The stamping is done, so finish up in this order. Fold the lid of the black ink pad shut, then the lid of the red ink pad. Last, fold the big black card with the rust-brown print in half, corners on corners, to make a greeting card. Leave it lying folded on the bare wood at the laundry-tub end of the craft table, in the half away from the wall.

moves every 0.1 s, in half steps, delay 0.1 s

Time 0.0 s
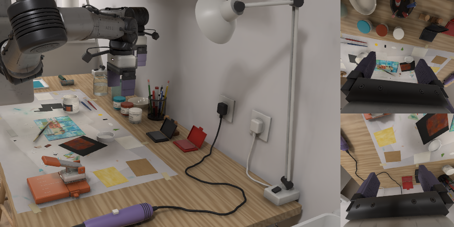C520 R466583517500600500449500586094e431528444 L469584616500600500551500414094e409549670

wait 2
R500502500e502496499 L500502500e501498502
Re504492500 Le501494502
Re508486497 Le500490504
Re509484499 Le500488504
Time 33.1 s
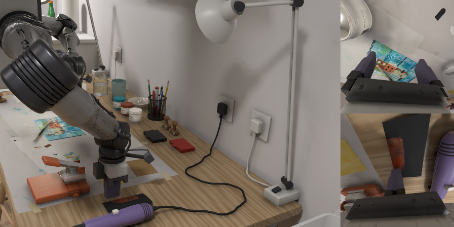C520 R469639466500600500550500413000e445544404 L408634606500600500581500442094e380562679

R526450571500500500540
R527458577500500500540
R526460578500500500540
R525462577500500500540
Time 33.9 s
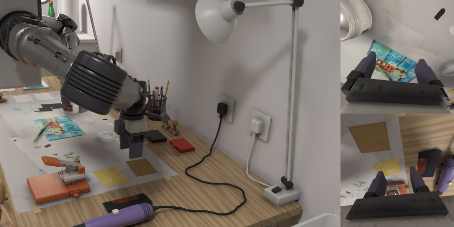C520 R478622495500600500550500413066e467549418 L409633607500600500581500442094e380562679

hold
hold
hold
hold
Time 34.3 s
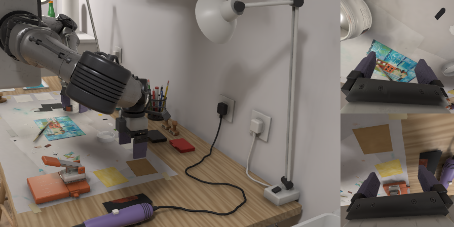C520 R478622495500600500550500413094e468549418 L409634606500600500581500442094e380562679

hold
hold
hold
hold
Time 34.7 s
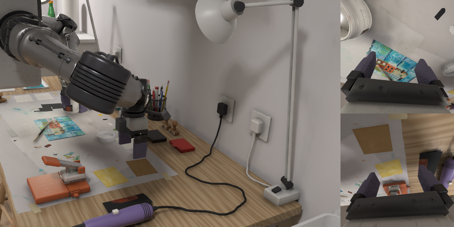C520 R478622495500600500550500413094e468549418 L409634606500600500581500442094e380562679

hold
hold
hold
hold
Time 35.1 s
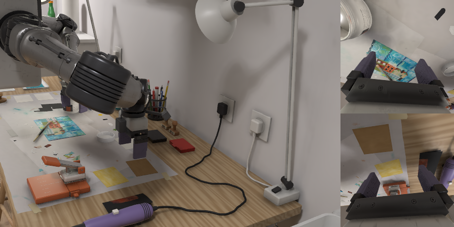C520 R478622495500600500550500413094e468549418 L408634606500600500581500442094e380562679

done
